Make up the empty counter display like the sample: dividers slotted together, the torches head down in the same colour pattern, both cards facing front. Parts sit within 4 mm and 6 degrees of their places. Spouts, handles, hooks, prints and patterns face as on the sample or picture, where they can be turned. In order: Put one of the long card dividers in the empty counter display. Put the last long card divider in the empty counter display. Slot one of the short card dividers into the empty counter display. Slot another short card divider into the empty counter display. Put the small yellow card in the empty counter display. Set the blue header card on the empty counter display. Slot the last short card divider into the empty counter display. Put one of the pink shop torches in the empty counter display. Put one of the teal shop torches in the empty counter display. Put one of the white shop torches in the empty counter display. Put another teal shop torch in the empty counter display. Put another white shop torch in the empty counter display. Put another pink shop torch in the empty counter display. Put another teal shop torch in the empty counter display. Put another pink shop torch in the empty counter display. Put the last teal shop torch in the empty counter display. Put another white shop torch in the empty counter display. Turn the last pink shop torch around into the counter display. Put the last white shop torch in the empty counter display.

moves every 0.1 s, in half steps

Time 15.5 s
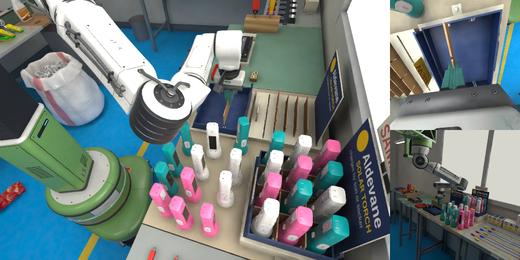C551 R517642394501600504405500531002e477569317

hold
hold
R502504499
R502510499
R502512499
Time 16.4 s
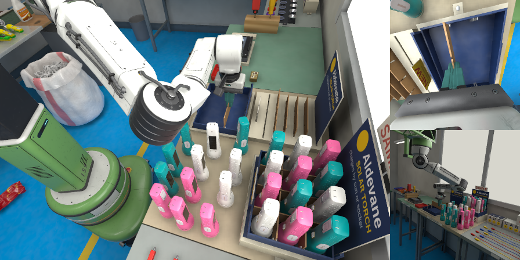C551 R518645394501600504405500531002e476571317

R499502498
R500504500498500501500
R500506500496500501500
R498512501
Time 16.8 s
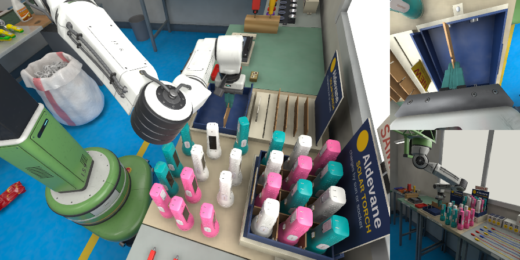C551 R518646394501600502405500531002e477571318

R499518503496500501500
R501524502
R501528502
R500528500500500500500
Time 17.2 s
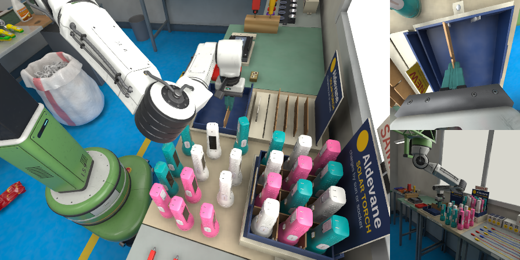C551 R518651394500600500405500531002e478573320

R500526500
R500516500
R500504500
hold
hold
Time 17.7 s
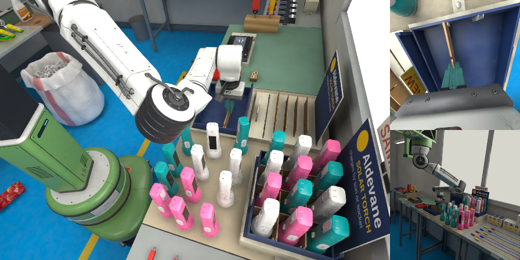C551 R518654394500600500405500531002e478575321

R500502500500500500514
hold
hold
hold
hold
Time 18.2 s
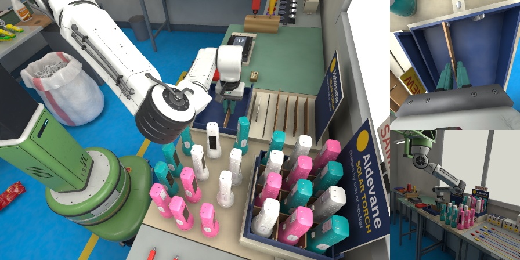C551 R518655394500600500405500531016e478575321

hold
R500490500
R500478500
R500464500
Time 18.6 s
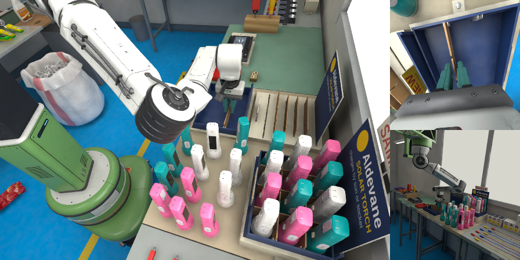C551 R518652394500600500405500531016e478574321

R502450499e510470490
R518450495
R546466485
R570484478
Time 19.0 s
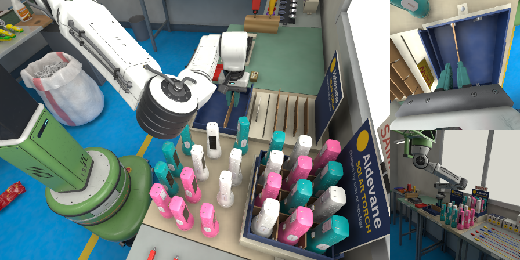C551 R522643393500600500405500531016e480568319

R589494470
R598498469
R601498467
R598498469e538478530
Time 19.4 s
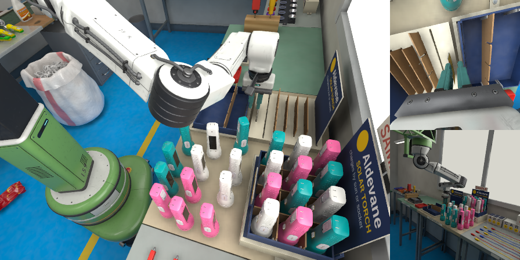C551 R542643386499600500405499531016e487565324

R593498470
R576498476
R550502485
R526502492
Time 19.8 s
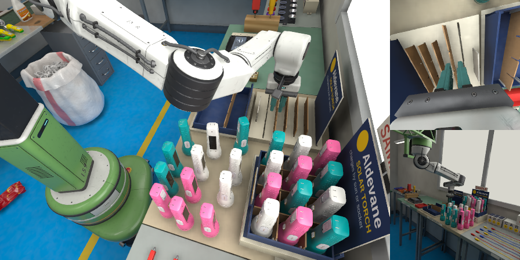C551 R557643381499600500405499531016e493562330

hold
hold
hold
hold
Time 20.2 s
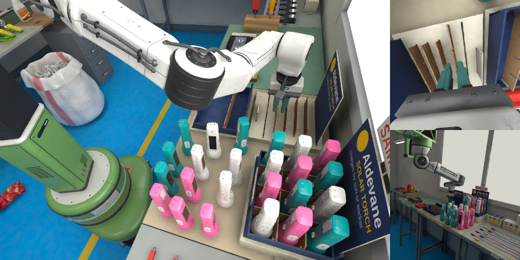C551 R559643381500600500405500531016e493562330

R500510500
R500522500
R500538500
R500546500
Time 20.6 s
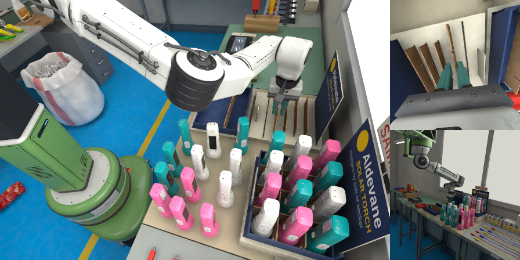C551 R559648381500600500405500531016e493565332

R498538501
R500524500500500500494
R500512500
R500508500
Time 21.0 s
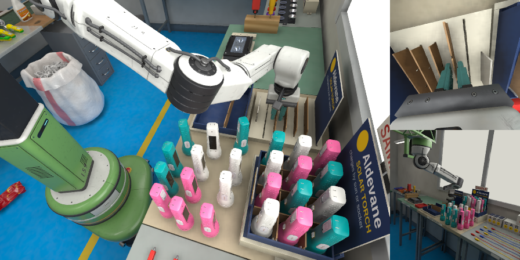C551 R559654381500600500405500531016e493568334

hold
hold
R500498500500500500497
hold
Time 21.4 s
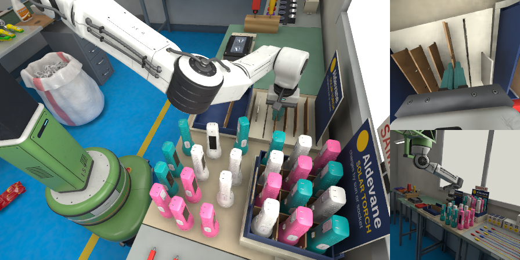C551 R559654381500600500405500531004e493568334

R500498500500500500497
hold
hold
R500488500e501488494
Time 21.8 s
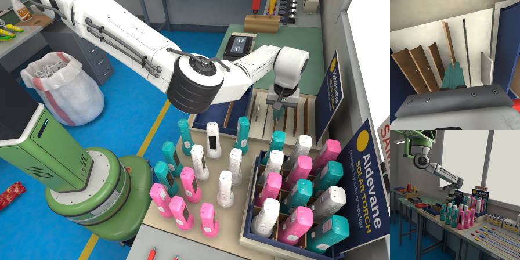C551 R559654381500600500405500531002e493568334

R499474498e502480489
R497458499500500500504
R492448503
R472436509
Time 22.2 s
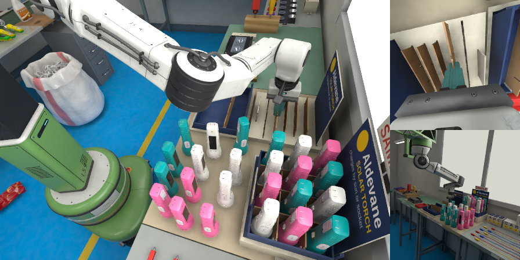C551 R559646381500600500405500531002e493564331

R448432516502500499500
R425444522e472480456
R412462527e470488460
R405478532503500501500e470498467
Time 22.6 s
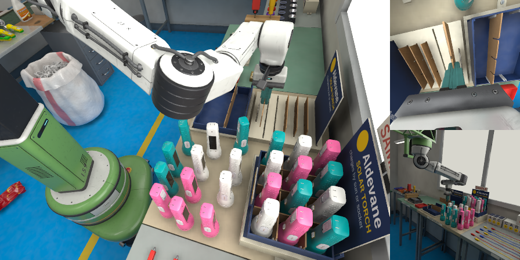C551 R547635385501600501405501531002e487560322

R402486531
R402494531503500501500
R403498533503500501500
R402504531
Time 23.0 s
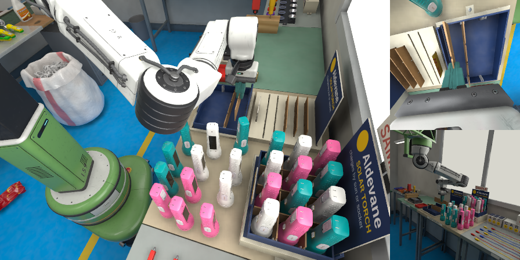C551 R524633392502600503405501531002e481563317

R404512530503500501500
R414526528e478530496
R431538523
R457538515
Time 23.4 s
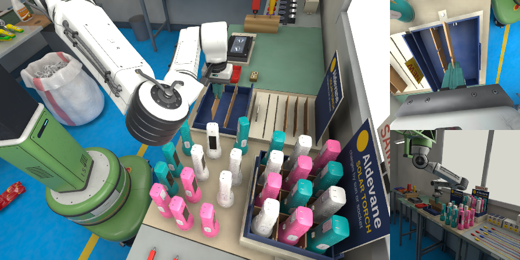C551 R506638398502600504405500531002e476569316

R482530505
R496516501
hold
hold
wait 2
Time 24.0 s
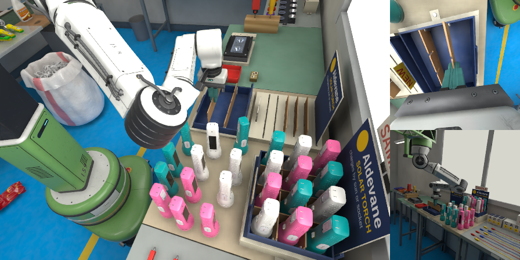C551 R504642399501600504405500531002e474572316

R502506499
R502512499
R500512500
R500510500
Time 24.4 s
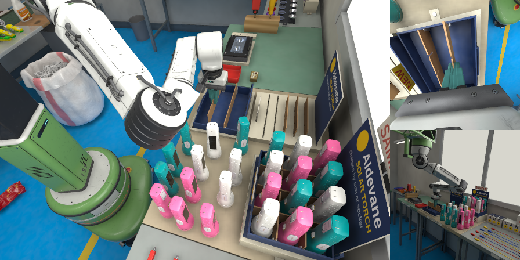C551 R504644399501600504405500531002e474573317

R499506498
R499504498
R499502498
R499504498498502501500
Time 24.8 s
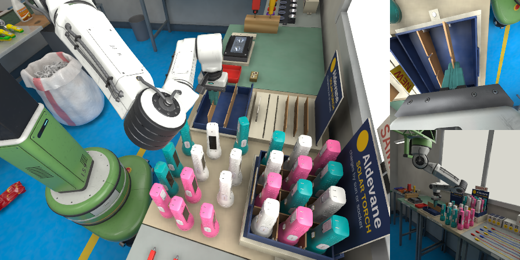C551 R504645398501600504405500531002e474573316

R500504500
R500506500496500501500
R501512502
R499518503497500502500
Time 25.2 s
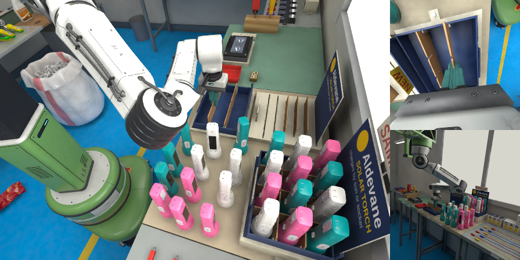C551 R504647398501600503405500532002e474574317

R499528503495500503500
R498534501
R498536501494500502500
R498530501494500502504
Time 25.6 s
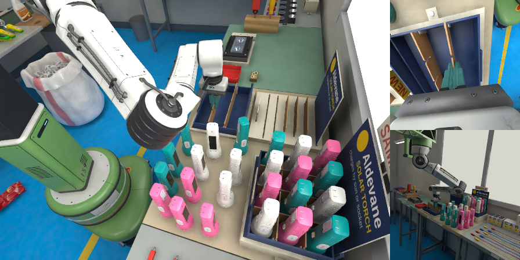C551 R504650398501600502405500532003e474576319

R498532501
hold
hold
hold
hold
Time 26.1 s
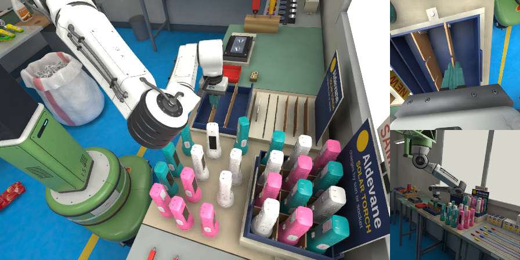C551 R504650398501600501405500532003e474576319

R498514501498498501500
R497498499
R499488498496498501500
R500480500492500503500
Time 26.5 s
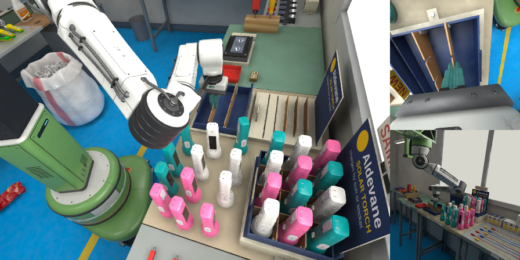C551 R504650398500600501405500531003e475575319

R500476500492500503500
R500478500492500503500
R499482498492500503500
R500488500492500503500
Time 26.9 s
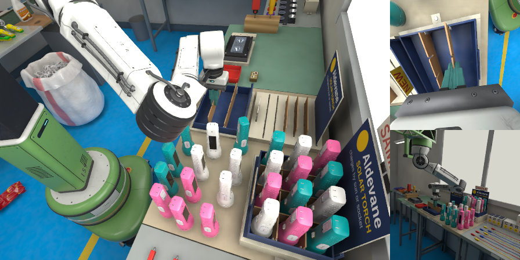C551 R504645398498600494405500531003e479573321

R500494500
hold
hold
hold
R499500498
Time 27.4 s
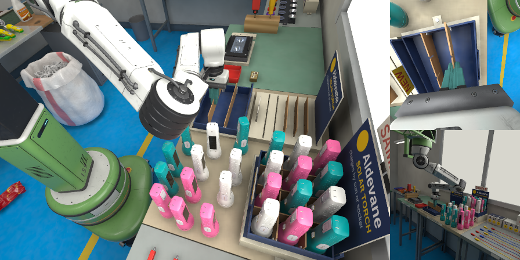C551 R504644398497600492405500531003e480572322

R498500497
R498502497497500499500
R499504498496500501500
R500504500494500502500
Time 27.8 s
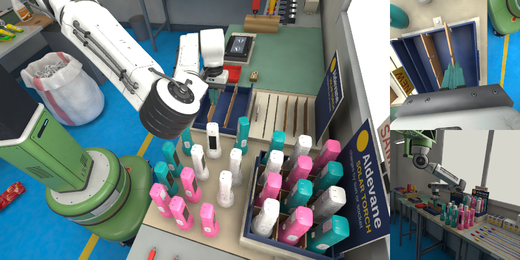C551 R503645398497600490405500531003e481572322

R501504502
R499506503496500501500
R498506501496500501500
R498510501497500502500
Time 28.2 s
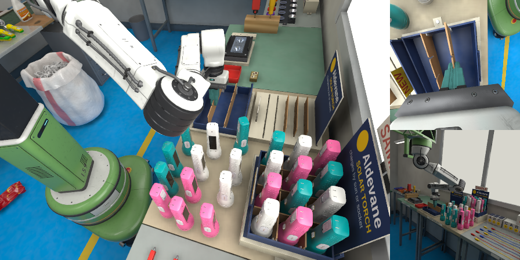C551 R504646398497599488405501531003e482573324

R501514502495500503500
hold
hold
hold
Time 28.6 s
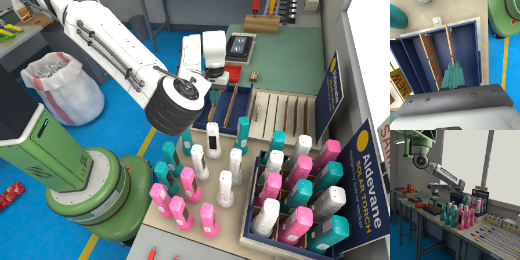C551 R504647398496599487405500531003e483573325

hold
R497496499
R496488498496498501500
R499484498496498501500
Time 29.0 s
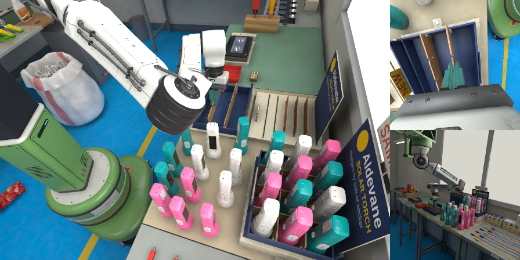C551 R503647398495599486405500531003e483573325

R500486500494500502500
hold
R500500500496500501500
hold
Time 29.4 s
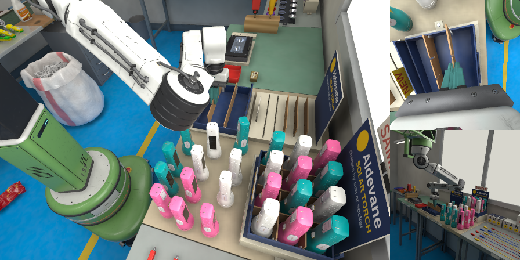C551 R503645398494598482405500531003e485572327

hold
hold
R500502500
R500504500498500501500
R500504500
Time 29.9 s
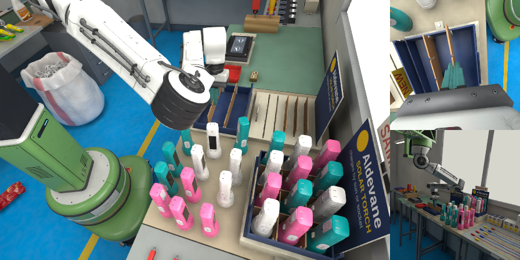C551 R503645398494598481405500531003e486572327

R500506500497500502500
R500508500
R499510503497500499500
hold
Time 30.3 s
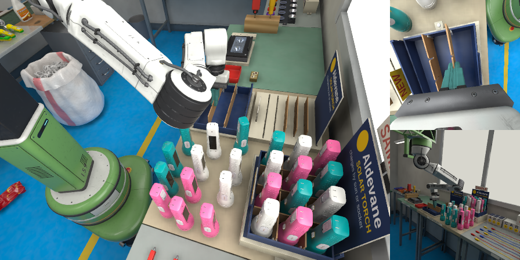C551 R503647398493598479405500531003e486573329

hold
R500500500
hold
R500502500
R500508500
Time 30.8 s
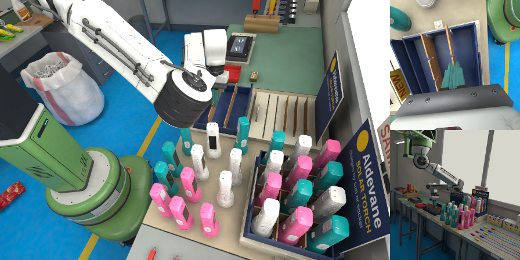C551 R503648398494597479405501531003e486573329

R499518498498500501500e503500505
R499522498
R500524500
R500520500
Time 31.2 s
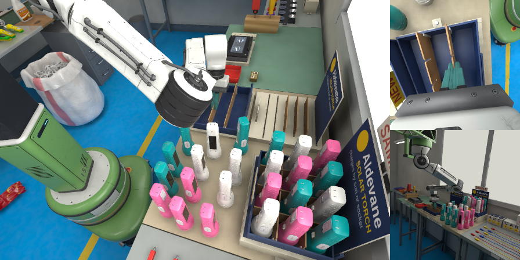C551 R503653398493597478405500531003e487574330

R500514500
R500508500
hold
hold
R500504500500500500514
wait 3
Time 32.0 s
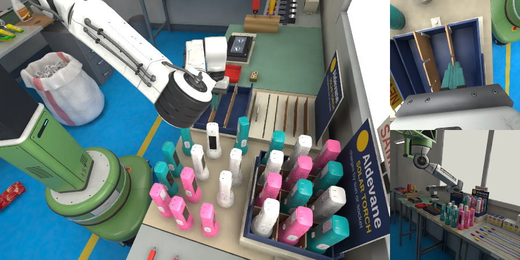C551 R503654398493597478405500531003e486575330

hold
hold
hold
hold
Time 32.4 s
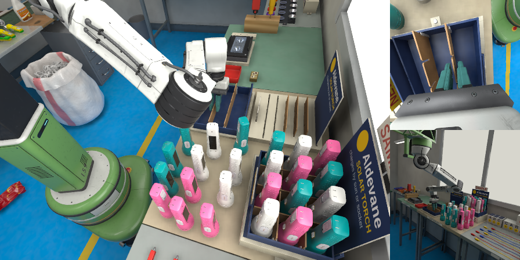C551 R503654398493597478405500531017e486575331

R501490502
R501478504
R503464508
R505450511
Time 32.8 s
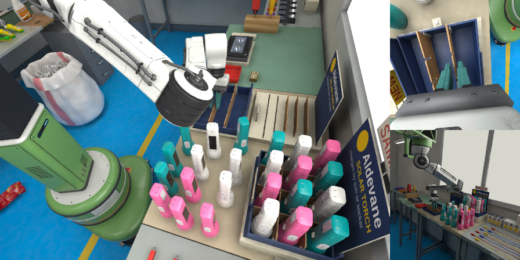C551 R504651399493597478405500531017e487574331

R522452507
R547468494503500501500
R575484485504500499500
R592494478508500497500
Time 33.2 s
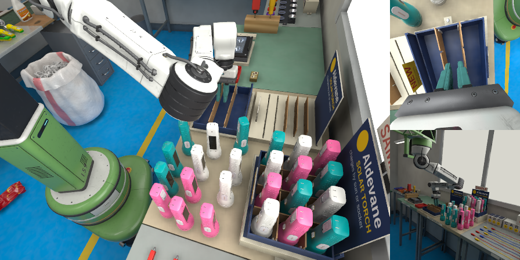C551 R513643398493598480405500531017e490569330

R601498477512500496500e505480494
R604500474514500495500e507482495
R605500476513500494500e508486502
R604500474511500495500
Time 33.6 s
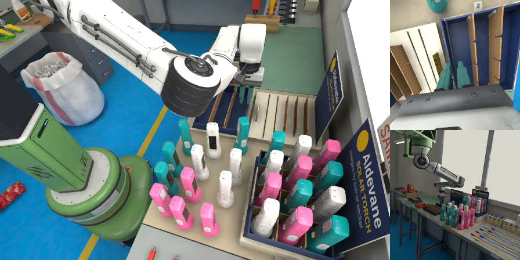C551 R535643393496599488405500531017e491566330

R604498474512500496500
R604498474514500495500
R601498477511500495500
R595500476508500494500e526488531
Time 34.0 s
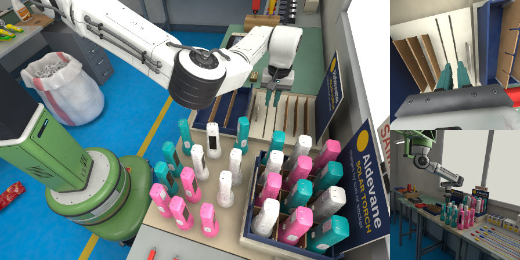C551 R554643388498600496405499531017e495565334

R578500483507500495500
R552500488
R527502493
hold
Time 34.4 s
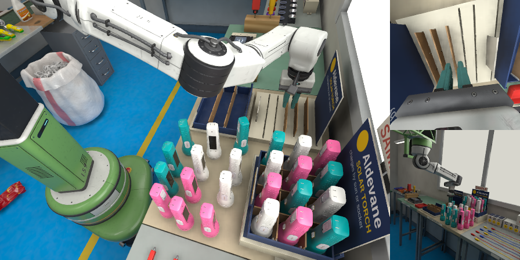C551 R569643385500600500405500531017e499563340

hold
R498500501
hold
R500506500
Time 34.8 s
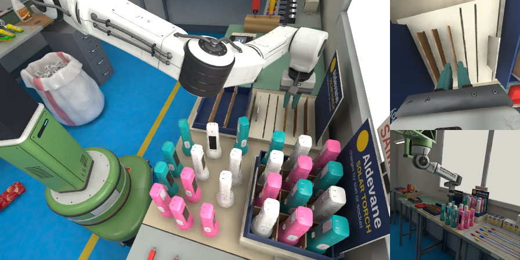C551 R569643384500600500405500531017e499563340

R500514500
R498528501
R498542501
R500544500
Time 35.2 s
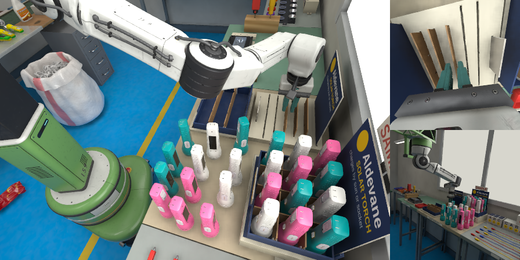C551 R569649385500600500405500531017e499566342

R500532500
R500516500500500500494
R500510500
hold
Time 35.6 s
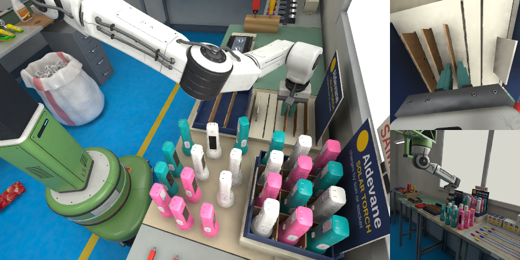C551 R569654385500600500405500531017e498569344

hold
hold
R500498500500500500497
hold
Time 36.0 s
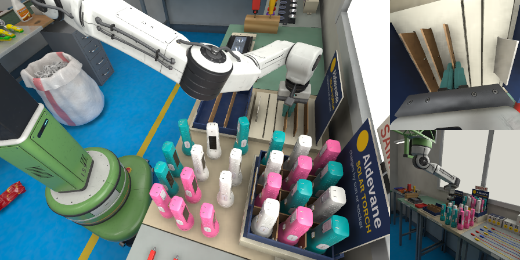C551 R570654385500600500405500531006e498569344

R500500500500500500497
hold
hold
R498488501
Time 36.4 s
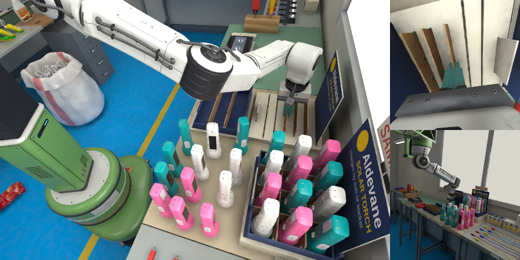C551 R569654385500600500405500531002e498569344

R498472501500500500497e502482489
R497454499e501472480
R490444500500504500500e498470472
R467436501500518500504
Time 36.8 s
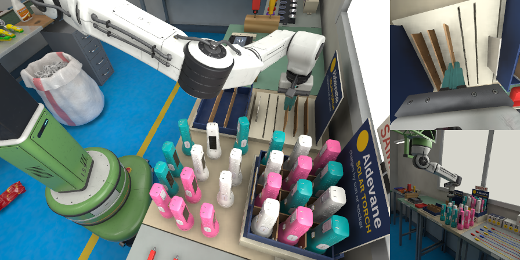C551 R568644385500600500406500533002e498564340

R443438505502536499500
R429452506502552499500
R424470506503562501500
R421484506503566501500e456522457
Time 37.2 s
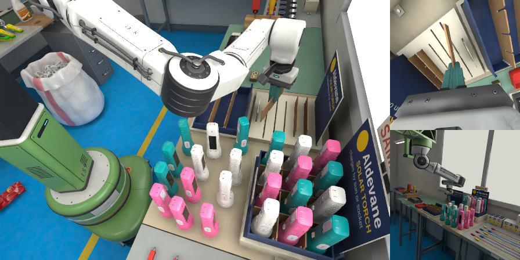C551 R553635386502600501426501567002e491565328

R421490506502566499500e455526463
R421496506502566499500e452536470
R421500506502566499500e449542475
R421500506502566499500e448544480
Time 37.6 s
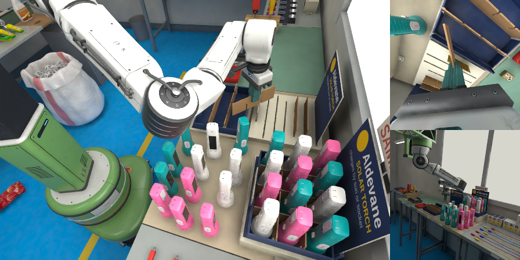C551 R536634387504600501465500594002e480572321

R421500506502566499500e446546486
R420502504502566499500e445550492
R420504504499566498500e445552494
R419506505499560498500e451540495
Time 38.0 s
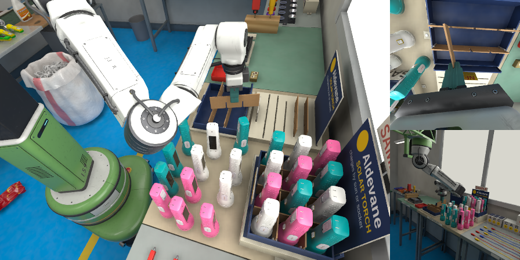C551 R519635388505600499513500599002e468582319

R422508507500548500500e464514486
R442510504500530500500e475502485
R462514502e483504493
R481510501
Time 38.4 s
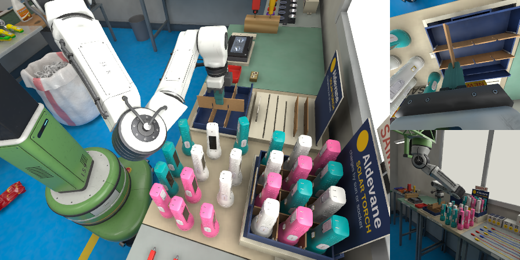C551 R508637389505600498531500595002e462585317

hold
hold
R502504499
R502512499
R502518499
